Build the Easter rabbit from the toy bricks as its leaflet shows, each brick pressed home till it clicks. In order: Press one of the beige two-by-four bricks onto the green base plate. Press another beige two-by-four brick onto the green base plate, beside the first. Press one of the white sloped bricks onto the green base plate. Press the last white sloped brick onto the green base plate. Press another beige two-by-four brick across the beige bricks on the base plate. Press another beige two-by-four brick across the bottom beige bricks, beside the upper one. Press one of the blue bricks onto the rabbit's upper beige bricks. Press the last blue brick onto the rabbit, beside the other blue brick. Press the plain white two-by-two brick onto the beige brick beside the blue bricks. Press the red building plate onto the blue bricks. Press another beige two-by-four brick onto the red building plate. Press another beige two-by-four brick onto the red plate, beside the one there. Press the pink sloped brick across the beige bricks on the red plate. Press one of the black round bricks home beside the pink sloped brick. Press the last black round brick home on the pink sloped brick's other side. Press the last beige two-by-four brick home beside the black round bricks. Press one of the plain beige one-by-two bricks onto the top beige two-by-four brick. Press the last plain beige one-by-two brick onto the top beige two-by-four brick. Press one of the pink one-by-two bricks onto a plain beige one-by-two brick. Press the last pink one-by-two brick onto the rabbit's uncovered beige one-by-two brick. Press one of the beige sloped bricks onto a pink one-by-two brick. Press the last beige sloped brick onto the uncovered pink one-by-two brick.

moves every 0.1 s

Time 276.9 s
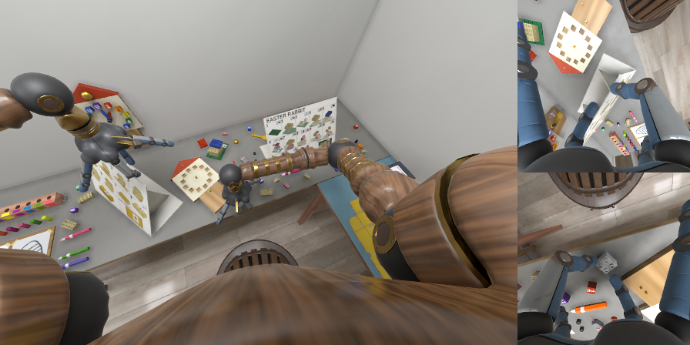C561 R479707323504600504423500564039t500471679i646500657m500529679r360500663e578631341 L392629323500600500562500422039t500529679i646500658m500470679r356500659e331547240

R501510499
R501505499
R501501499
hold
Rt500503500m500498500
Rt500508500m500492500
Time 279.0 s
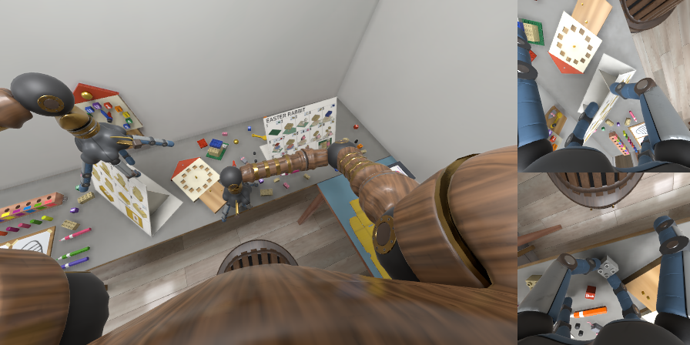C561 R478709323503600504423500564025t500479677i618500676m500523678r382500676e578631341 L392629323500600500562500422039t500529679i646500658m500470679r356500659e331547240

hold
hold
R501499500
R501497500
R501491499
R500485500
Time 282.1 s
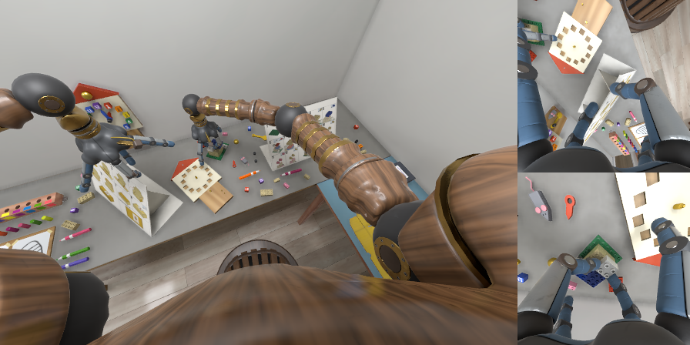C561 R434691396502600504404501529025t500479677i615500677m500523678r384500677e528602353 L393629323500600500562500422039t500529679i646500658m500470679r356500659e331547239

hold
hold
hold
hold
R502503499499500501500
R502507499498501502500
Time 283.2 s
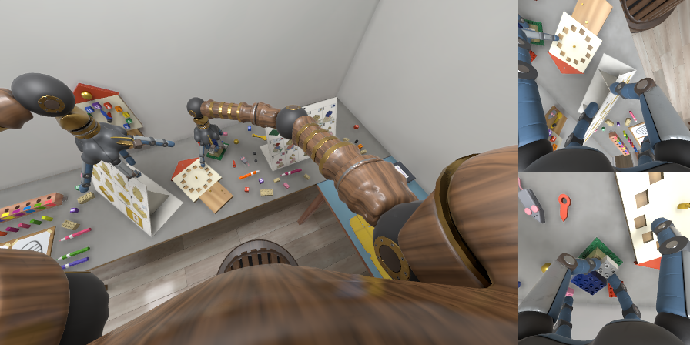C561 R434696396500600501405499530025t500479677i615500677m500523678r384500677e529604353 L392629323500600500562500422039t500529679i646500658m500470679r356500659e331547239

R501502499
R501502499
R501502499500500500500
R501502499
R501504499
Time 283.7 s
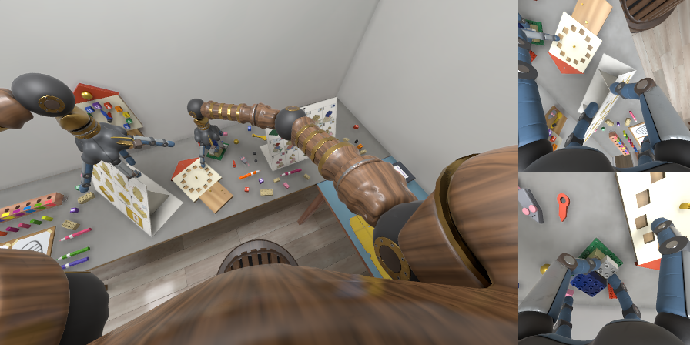C561 R434698396500600501405499530025t500479677i615500677m500523678r384500677e528605353 L392629323500600500562500422039t500529679i646500658m500470679r356500659e331547240

R501504499
R501504499
hold
R502505499
hold
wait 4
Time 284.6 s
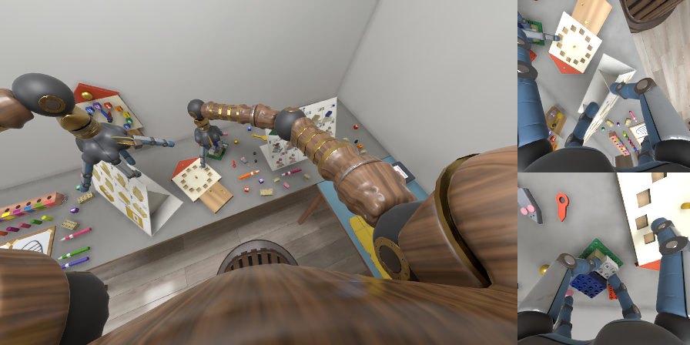C561 R434698396500600501405499530024t500479677i615500677m500523677r384500677e528606353 L392629323500600500562500422039t500529679i646500658m500470679r356500659e331548240

Lt500504502i499500501m500496502r499500499
Lt500523507i490500508m500477507r508500506
Lt500546507i478500516m500449507r521500514
Lt500559502i469500518m500433500r524500515
Lt500553494i474500513m500443493r522500510
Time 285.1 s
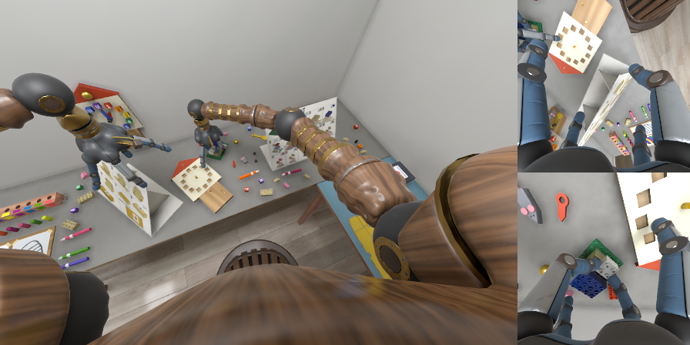C561 R434698396500600501405499530024t500479677i615500677m500523677r384500677e528606353 L392629323500600500562500422153t500585686i620500675m500413686r382500678e331548240

Lt500534492r512500503
Lt500517495
Lt500507498
hold
hold
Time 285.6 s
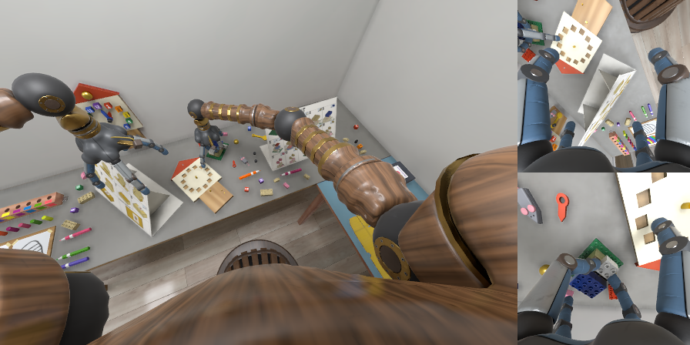C561 R434698396500600501405499530024t500479677i615500677m500523677r384500677e528606353 L392629323500600500562500422195t500611679i610500679m500391679r391500679e331548240

R501503499 Lt500499500
R501500499t500522486m500466477
R502499499t500510495m500483492
Rt500500499m500499500
Rt500499500m500501500
Rt500499499m500501499
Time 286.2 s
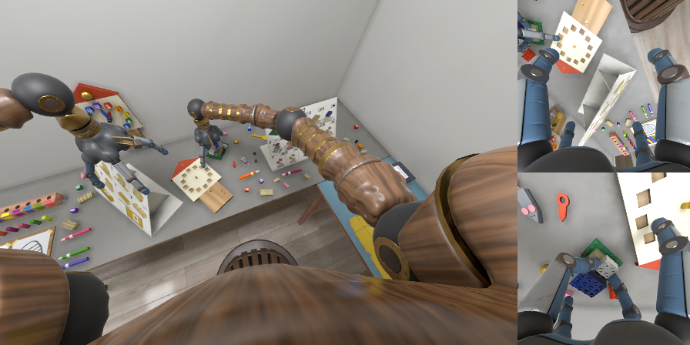C561 R434698396500600501405499530029t500477678i615500677m500525678r384500677e528605352 L392629323500600500562500422195t500610679i610500679m500391679r390500679e331547239

Rt500499499m500502499
Rt500498500m500502500
Rt500498500m500502500
hold
Ri502500499r498500499
Rt500499500i509500496r492500496
Rt500498501i519500490m500501501r483500491
Rt500497501i520500488m500502501r483500490 Lt500499500i498500500m500501500r502500500
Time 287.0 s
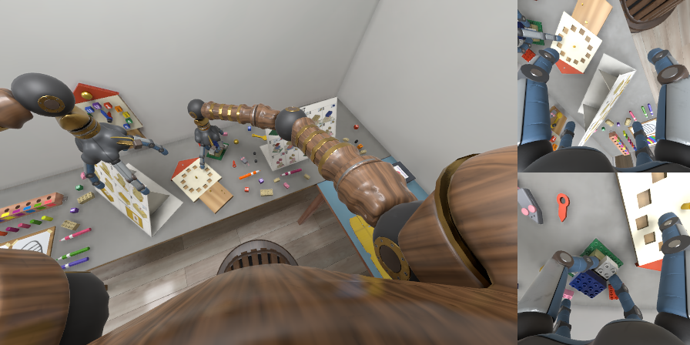C561 R435698396500600501405499530035t500473678i628500671m500528678r372500671e528606352 L392629323500600500562500422195t500610679i610500679m500391679r391500679e331547239

R501494499t500497501i516500489r484500489 L502500503t500493500i493500500m500506500r507500500
R501487499i511500492m500502501r488500491 L503503509t500488500i488500500m500511500r512500500
R505482498i508500494r491500493 L504505514t500489500i488500500m500511500r512500500
R511480495i505500496r494500495 L504506517t500492500i488500500m500510500r512500500
R521483489i503500497r496500497 L506507520500501501500t500495500i488500500m500510500r512500500
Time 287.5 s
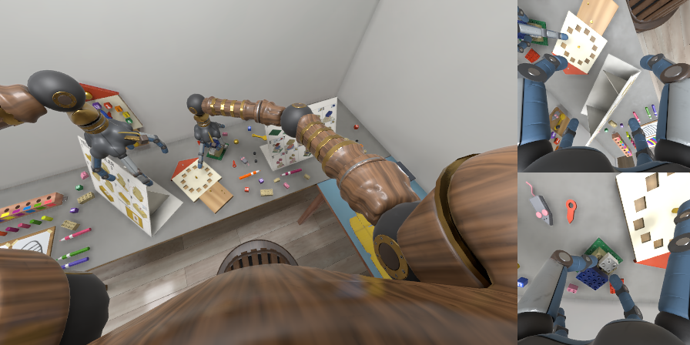C561 R438690395499600502405499530039t500471678i644500659m500529679r356500659e533604354 L394632330500600500562500422170t500595679i593500679m500405679r408500679e332549246

R532489483e536501507 L507507524500502501500t500495500i488500500m500510500r512500500
R539495480499500500500r499500499e542504505 L507508527501502500500t500494500i488500500m500510500r512500500
R542498479e543507502 L507510529501502500500t500493500i488500500m500510500r512500500
R541500479 L506511531500502500500t500492500i488500500m500511500r512500500
R538501480498500499500 L507511532500503500500t500491500i488500500m500511500r512500500e509508532
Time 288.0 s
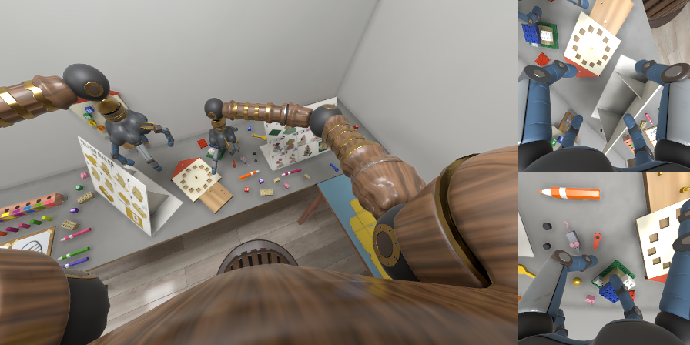C561 R458688384499600502405498530039t500470678i646500658m500529679r355500658e558606357 L396638347501600499559499419143t500584679i574500679m500422679r426500679e334554262

R533501482 L507513532501503500500t500491500i488500500m500511500r512500500e511508532
R530501484 L507514532501502501500t500491500i488500500m500511500r512500500
R527501486 L507514531501502501500t500491500i488500500m500511500r512500500
R523500488 L507515530501503500500t500491500i488500500m500512500r512500500
R519500490 L507517529501503500500t500489500i488500500m500512500r512500500
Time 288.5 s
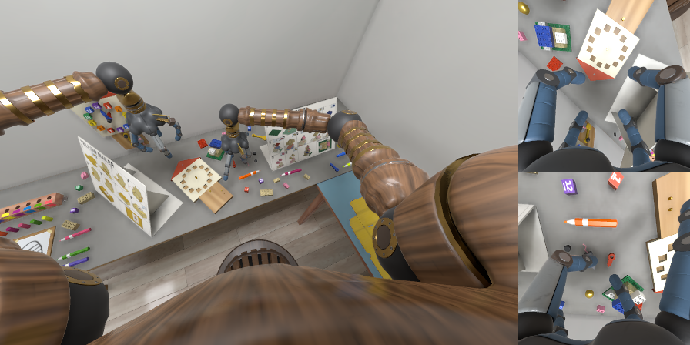C561 R472689377499600501405499530039t500470678i646500658m500529679r354500658e574610354 L399645363501600499555499416115t500571679i558500679m500437679r442500679e340560278

R515500492 L506518529t500488500i488500500m500513500r512500500e515512528
R510500495 L506519529501502501500t500488500i488500500m500513500r512500500e516510527
L507519528501503501500t500487500i488500500m500513500r512500500
L507520527501503500500t500487500i487500500m500513500r512500500
L506521527502502500500t500487500i487500500m500514500r512500500
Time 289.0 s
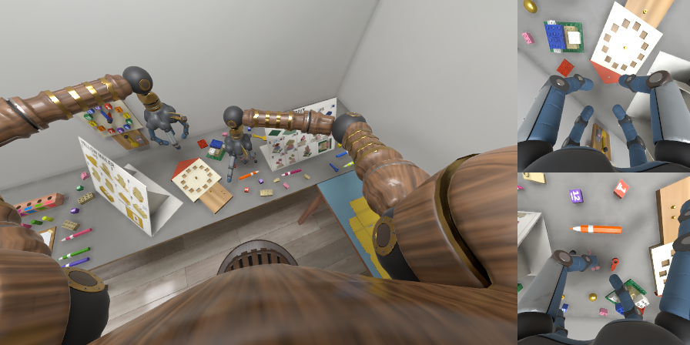C561 R476690375500600500405500530039t500470678i646500658m500529679r354500658e578611353 L402659381500600499550499414071t500549679i538500679m500458680r462500679e348568292

L506522527502502500500t500486500i487500500m500514500r513500500
L507523526501503500500t500486499i487500499m500514499r513500499e520515524
L506523525501503501500t500486499i487500499m500514499r513500499
L506523525501502501500t500487499i487500499m500514499r513500499
R501499499 L506523524501502500500t500488500i489500500m500513500r511500500
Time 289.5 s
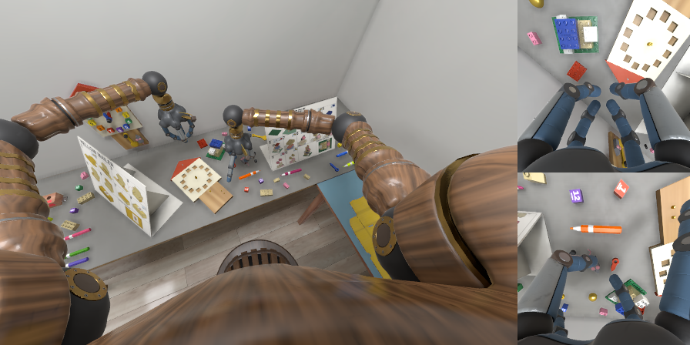C561 R476689375500600500405500530039t500470678i646500658m500529679r354500658e578610353 L404672396500600499546499411028t500527679i519500679m500479679r481500679e358575304

L506524524501503500500t500489500i495500500m500506500r505500500
L505523523t500489500i497500500m500506499r503500500e524515519
L505522521501502501500t500496498i491500496m500509496r509500496e525514519
L505520520501502501500t500501500i499500500m500501500r501500500e525514517
L505519518501502500500t500499500i498500499m500501499r502500499e524514515
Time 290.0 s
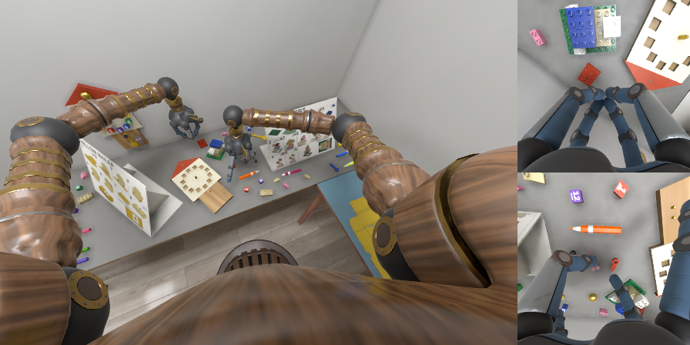C561 R476689375500600500405500530039t500470678i646500658m500529679r354500658e578611353 L406685409500600499542499409012t500518678i512500678m500487678r488500678e370584314

L504517516t500489495i487500492m500514492r513500492
L504516515501501500500t500480489i474500482m500526482r526500482
L504515513t500500502i503500502m500498502r497499502
L503513512501501501500t500501501i500499501m500501500r500499501
L502512509t500503501i505500502m501496502r495500502
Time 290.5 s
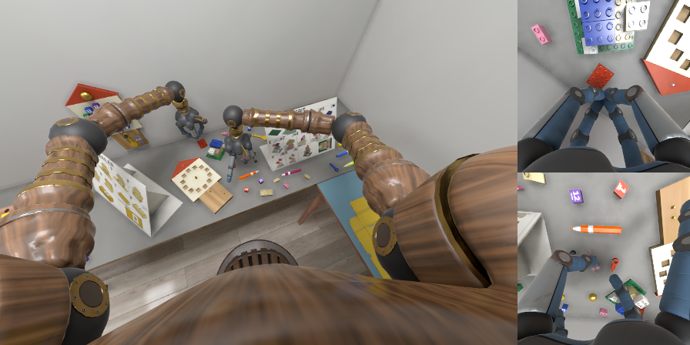C561 R476689375500600500405500530039t500470678i646500658m500529679r354500658e578611353 L407694417500600499540499408008t500515679i511500678m500487678r489501678e381590320

L502512505t500499500i503500501m501498501r497500501
L501510502
L501509500501500500500m499500500
L501506499m499501500r500499500
hold
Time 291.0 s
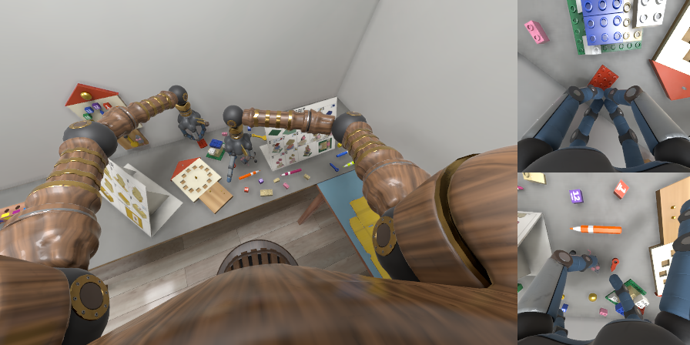C561 R476689375500600500405500530039t500470678i646500658m500529679r354500658e578611353 L408699418500600500540500408008t500514679i514500679m500486679r486500679e386594322

hold
hold
hold
hold
L500498499
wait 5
L504503497
L507509497
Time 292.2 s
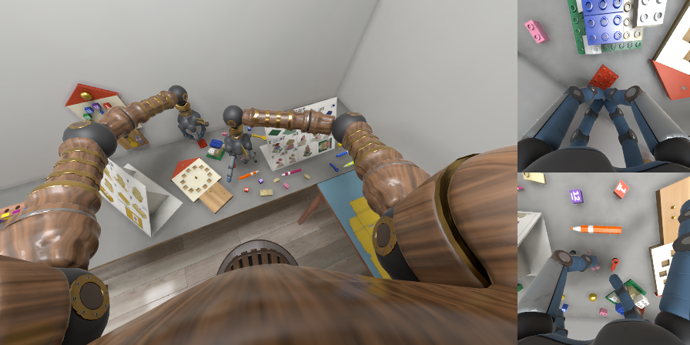C561 R476689375500600500405500530039t500470678i646500658m500529679r354500658e578611353 L408700418500600500540500409008t500514679i514500679m500486679r486500679e385594322

L509513497
L508513497e513507504
L505513497
L502511498
L502508498
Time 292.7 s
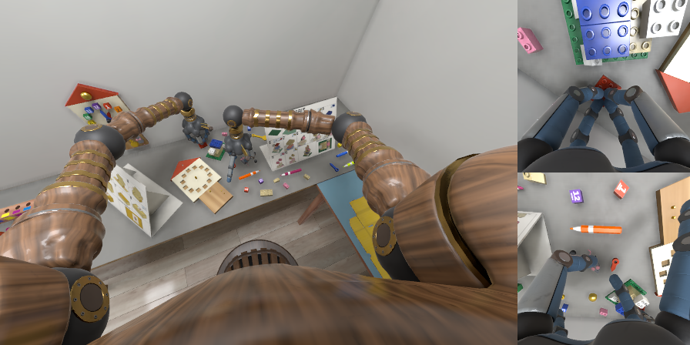C561 R476689375500600500405500530039t500470678i646500658m500529679r354500658e578611353 L411708418500600500540500409008t500514679i514500679m500486679r486500679e389598322

L501505499
hold
Li500499500m501498501
Lm501497501
hold
L500503497500499500500i501499501
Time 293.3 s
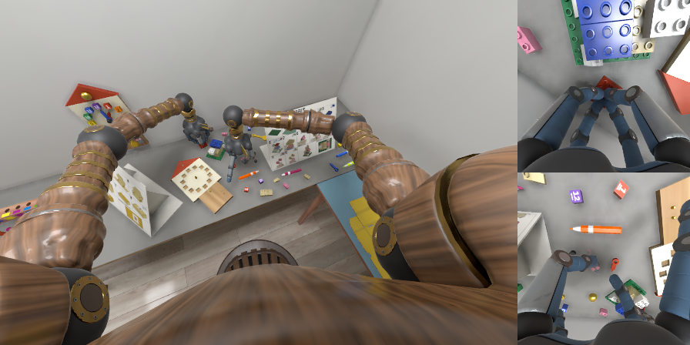C561 R476689375500600500405500530039t500470678i646500658m500529679r354500658e577611353 L411708418500600500540500409006t500514679i513501678m499488678r487500678e390599323

L497503495500498500500m502496502r499500501
L493503493500496500500
L489503492500491500500m500496503
L486503491499486500500m499496503r497500502
L485503490499483499500e496502497
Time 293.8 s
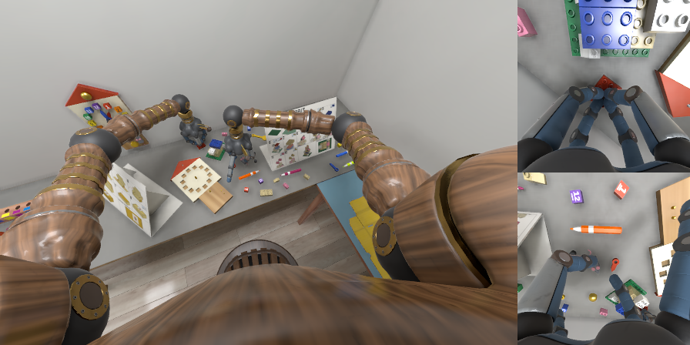C561 R476689375500600500405500530039t500470678i646500658m500529679r354500658e577611353 L406708416500600501552501415006t500514679i514500679m502488678r488500678e385599320

L487503491500482499500m498495503r496500502
L487503491500482500500
L487503491499482500500m498495504
L487504491499482500500m498494504
L487504491499482500500m497494504r495500503
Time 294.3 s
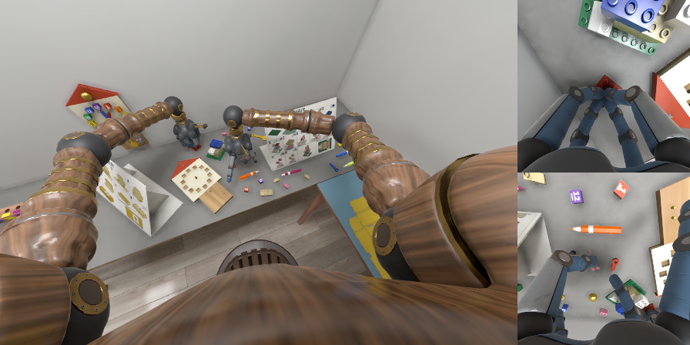C561 R476689375500600500405500530039t500470678i646500658m500529679r354500658e577611353 L400708412500600501578500437006t500514679i514501679m501488678r488500678e379599316

L487504491499482500500i500499500m497493504
L487504491500482500500e495501496
L487504491500482500500i500499500m497492504
L486504491499482500500r495500502
L487504491499482500500m497491504
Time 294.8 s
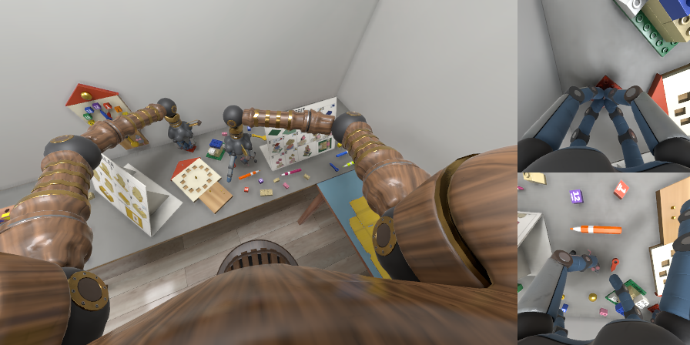C561 R476689375500600500405500530039t500470678i646500658m500529679r354500658e577611353 L393708409500600500594500467006t500514679i513501679m500488679r487500679e374598313

L487504491500482500500i501498500
L487504491500482500500i501498500
L487504491500482499500m498491504
L487504491500482499500m499491504e497504497
L487503490499482500500m501497501r496501502e497501496
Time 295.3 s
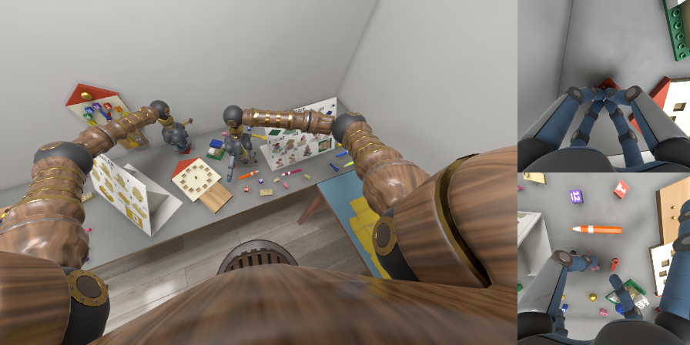C561 R476689375500600500405500530039t500470678i646500658m500529679r354500658e577611353 L386708405500600501600500501010t500514679i512499677m498484680r485500679e369599308

L488503491499482500500i503500502e499503498
L487503491500482500500
L487503491500483500500m501498501
L487503491500484500500i505500503m501498501r498500502
L488503491500489500500m501498500r498500501
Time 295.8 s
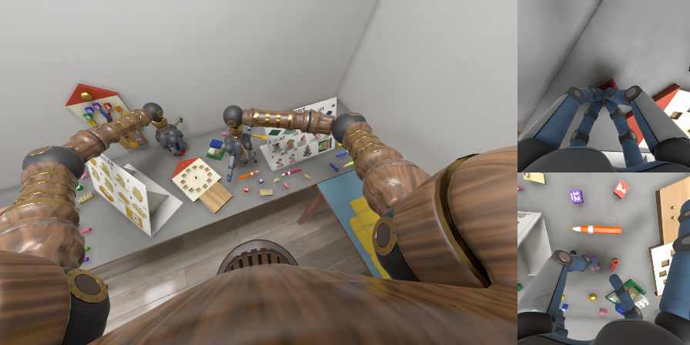C561 R476689375500600500405500530039t500470678i646500658m500529679r354500658e578611353 L379708401500600501595500533010t500514679i512500677m499485680r485500680e365599304

L490503492499494500500
L494503495i506500504m501499500r498500501
L498503497
Li507499504m501500500
Lm500502500r499500500
Lt500502500i511499504m500499500r496500500
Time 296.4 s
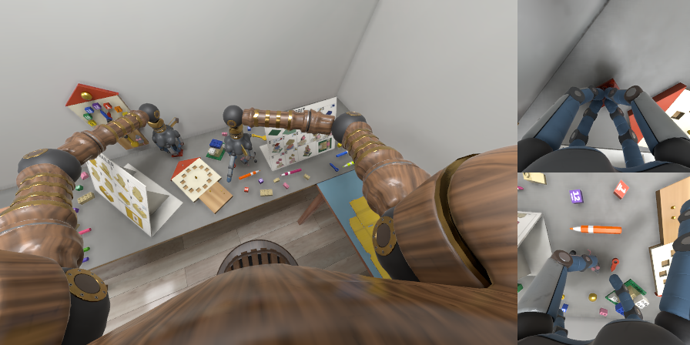C561 R476689375500600500405500530039t500470678i646500658m500529679r354500658e577611353 L376708400500600500593500537010t500514679i512500678m500484680r485500680e364600302

L500501497t500504499i513499504r495500499
L500498498i514499505
L500492498t500502500i514499505m500498500
L501485498r499499501e498491501
L503479495i500500499r501500500e494488498
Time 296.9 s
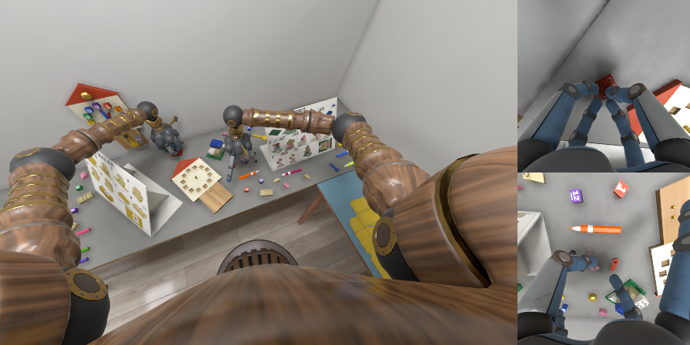C561 R476689375500600500405500530039t500470678i646500658m500529679r354500658e578610353 L376705399500600500593500538016t500518679i526500682m500482679r480500679e362597301

L507475490i494500497r502500500e491488495
L512479481i492500497e487490488
L516485474e486494486
L518491471e487497484
L517494473e490498487
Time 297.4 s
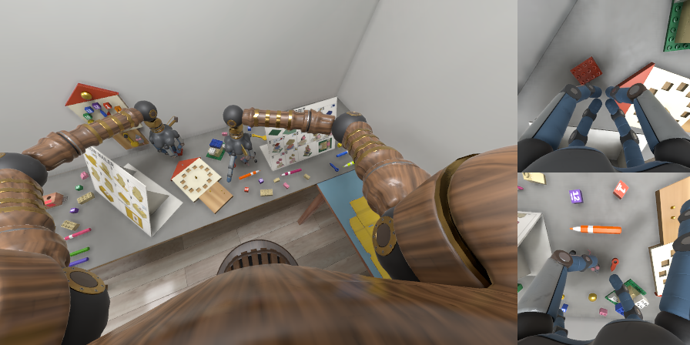C561 R476689375500600500405500530039t500470678i646500658m500529679r354500658e578611353 L384695387499600501593500537017t500518679i518500679m500482679r482500679e353592293

L515495477e493499490
L513496480e495501492
L510497483e496501493
L509498487e498501496
L505498493e500501499
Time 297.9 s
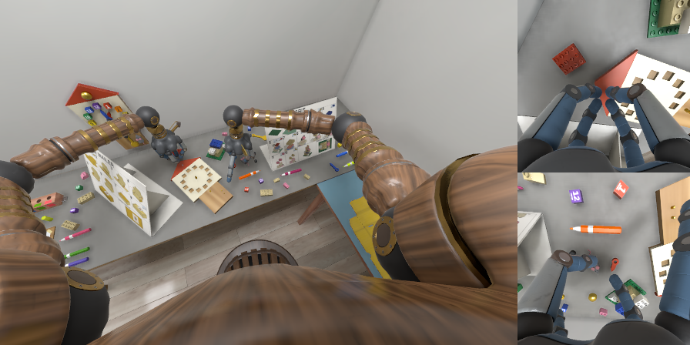C561 R476689375500600500405500530039t500470678i646500658m500529679r354500658e578611353 L390694378500600500593500537017t500518679i518500679m500482679r482500679e349591287

Le502501502
hold
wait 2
L501499499
Lt500504502i507500503m500496501r493500503
Lt500526508i537500510m500474507r463500510
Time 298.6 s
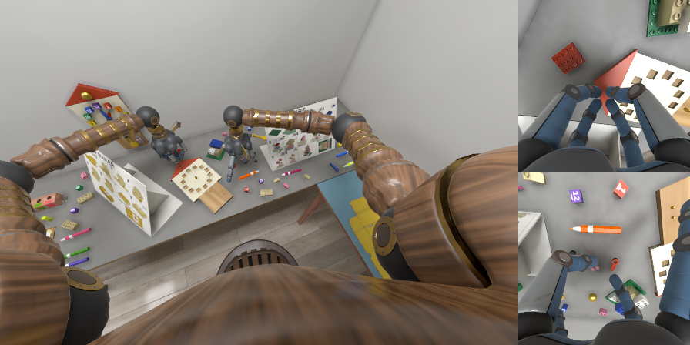C561 R476689375500600500405500530039t500470678i646500658m500529679r354500658e578611353 L390694378500600500593500537018t500519679i519500680m500481679r481500680e349591287

Lt500555509i584500503m500441508r416500503
Lt500574500i607500482m500426501r393500482
Lt500561492i586500472m500434492r414500472
Lt500537491i545500478r455500478
Li516500489r484500489
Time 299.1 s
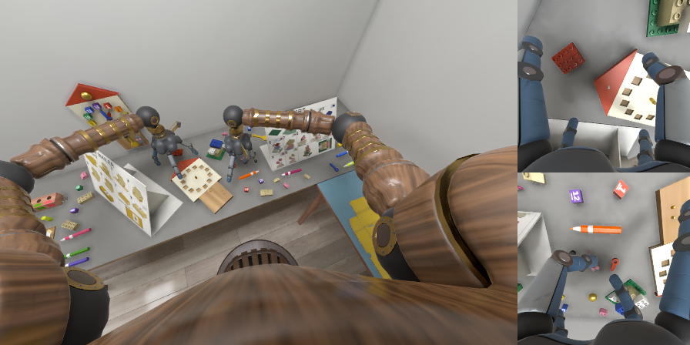C561 R476689375500600500405500530039t500470678i646500658m500529679r354500658e578611353 L390694378500600500593500537189t500605681i636500666m500397681r364500666e349591287

Li510500492r490500492
hold
Lt500496500m500502500
R503499492 L499500503501505500500t500487500m500508500
R504499483e504501499 L496501508501512500500m500512500
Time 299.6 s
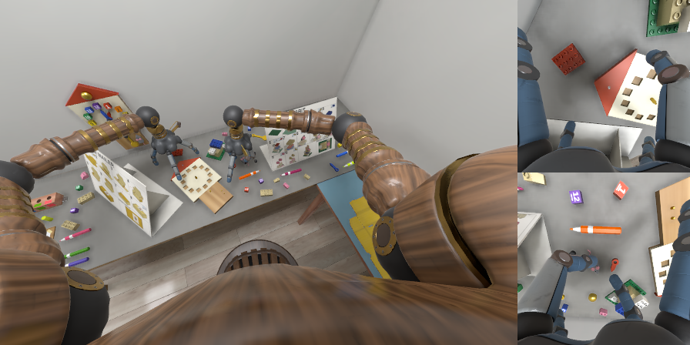C561 R476689374500600500405500530039t500470678i646500658m500529679r354500658e578611353 L389694379500600500594500535190t500604680i646500658m500394679r355500658e349591287

R505500476e507502498 L496501508500516500500t500491499m500511500
R507499471 L497501506500518500500t500495500m500511500
R508499466 L497501506500518500500t500495500m500511500
R507500463 L497500506500518500500t500495500m500511500e506497510
R507500466 L497500506500518500500t500494500m500511500
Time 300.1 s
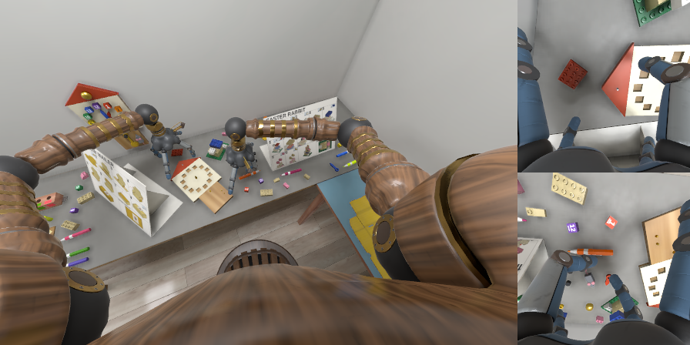C561 R479689358500600501405499530039t500470678i646500658m500529679r354500658e584614350 L386695383500600500600500501159t500591679i646500658m500413679r354500658e351590291

R506500470 L497500506501518501500t500493500m500512500
R506499473e504503497 L497501505501518501500t500492500m500512500
R505499476 L497501505500518500500t500492500m500512500
R504500481 L498500506500518500500t500492500m500512500
R504500485 L498500506500517500500t500492500m500512500
